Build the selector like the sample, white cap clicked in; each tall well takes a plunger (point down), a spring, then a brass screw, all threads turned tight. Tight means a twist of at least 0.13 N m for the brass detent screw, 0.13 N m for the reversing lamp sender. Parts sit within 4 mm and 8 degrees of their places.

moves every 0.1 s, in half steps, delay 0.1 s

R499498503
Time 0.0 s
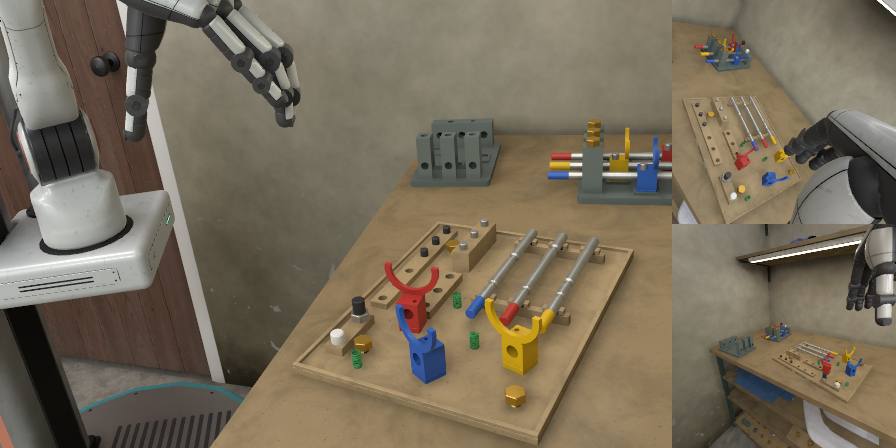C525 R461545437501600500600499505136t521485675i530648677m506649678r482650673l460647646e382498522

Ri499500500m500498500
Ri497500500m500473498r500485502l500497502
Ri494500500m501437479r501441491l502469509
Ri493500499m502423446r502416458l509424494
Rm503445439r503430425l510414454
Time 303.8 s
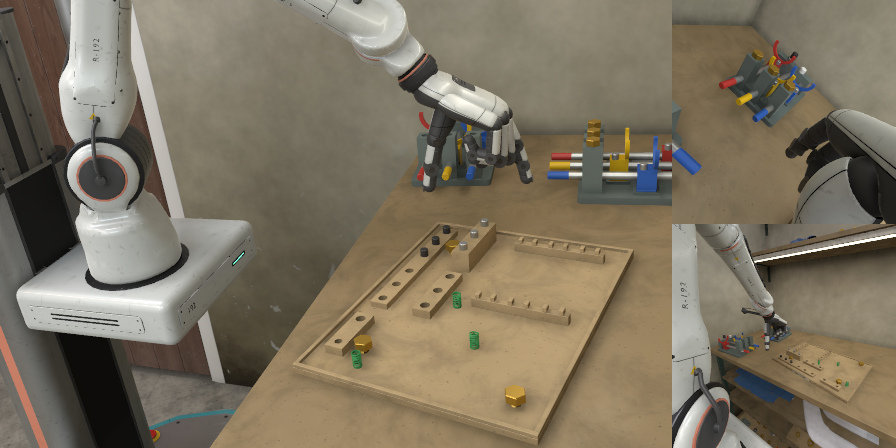C525 R546609524500600500599500487097t522486675i523648676m509561610r486557594l470556584e422495514

Rm500501495
Ri499500500
R497500499
hold
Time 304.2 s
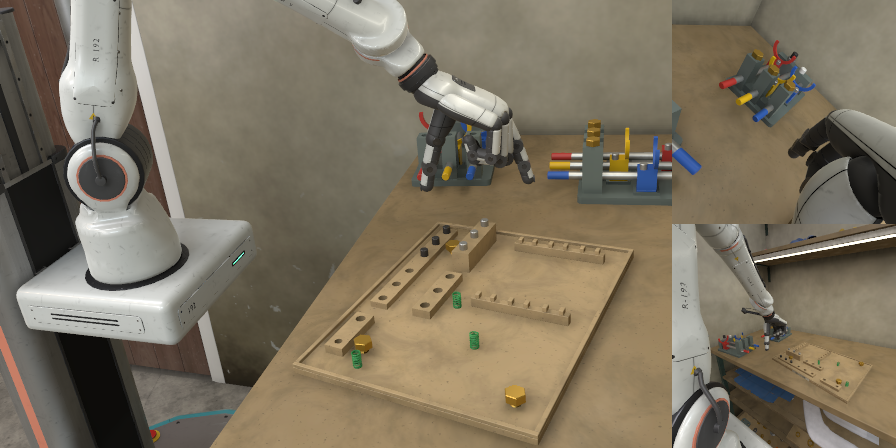C525 R546610524500600500599500487099t522485675i521648676m509562606r486557594l470556584e422495514

Re504492500
Re509484500
Re513480500
R497502499e516476501
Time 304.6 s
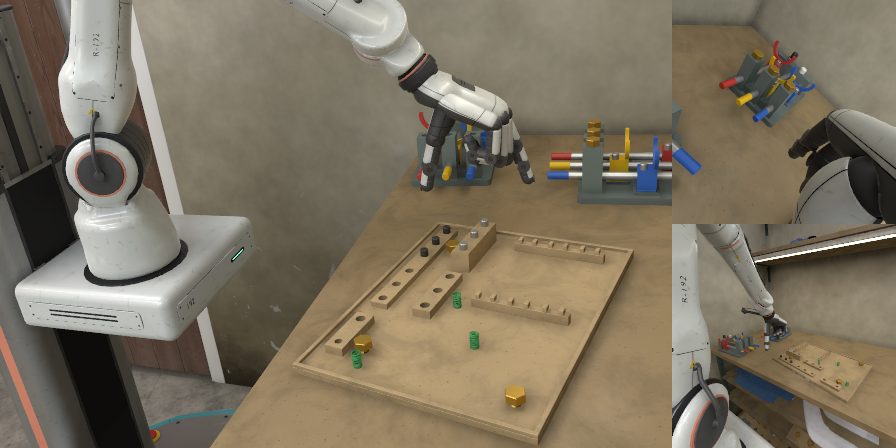C525 R546609524500600500599500487099t522485675i521648676m509562606r486557594l470556584e424492514

Re518474501
Re521470502
Re521468502
Re522468501
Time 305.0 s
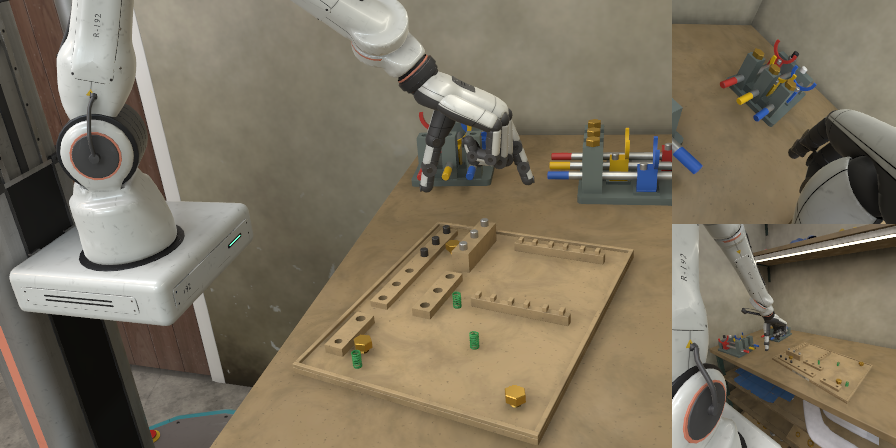C525 R546610524500600500599500487099t522485675i521648676m509562606r486557594l470556584e428485515

Re523468502
R497498499e523468502
Re523468502
Re525470502
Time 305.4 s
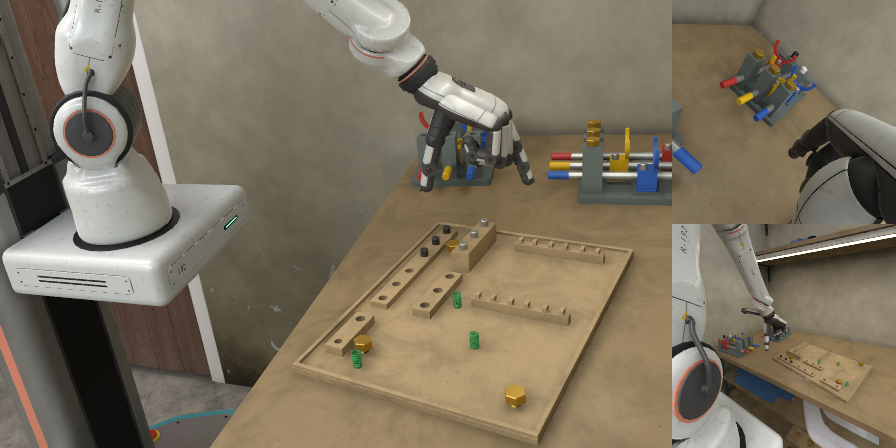C525 R546610524500600500599500487099t522485675i521648676m509562606r486557594l470556584e434479515

R497496499e523472502
Re521476502
Re516480501
Re513484500
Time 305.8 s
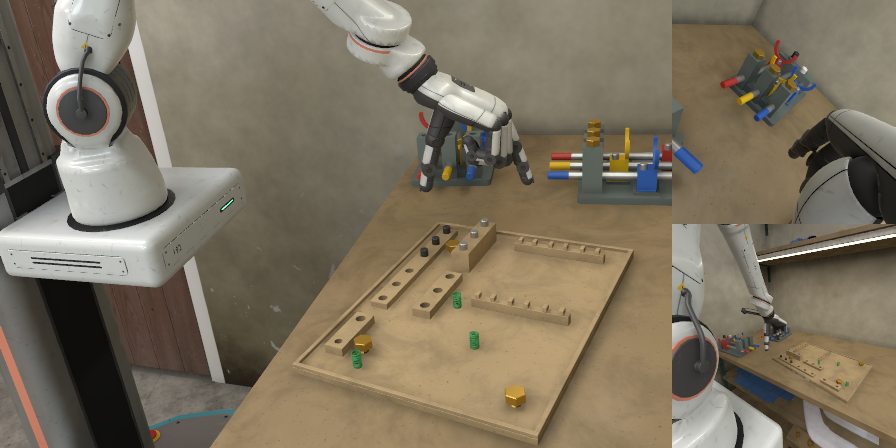C525 R546610524500600500599500487099t522485675i521648676m509562606r486557594l470556584e439473516

hold
R497496499e504494500
hold
hold
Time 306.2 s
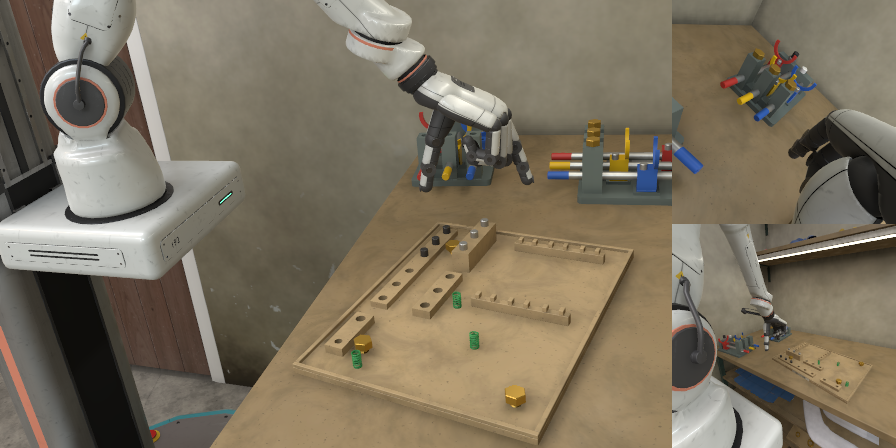C525 R546610524500600500599500487099t522485675i521648676m509562606r486557594l470556584e440472516

hold
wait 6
R498498492502502499500t500509502i500491502
R498498486502506499500t500515502i500486502
R496498482500508500500t500517501i500484501
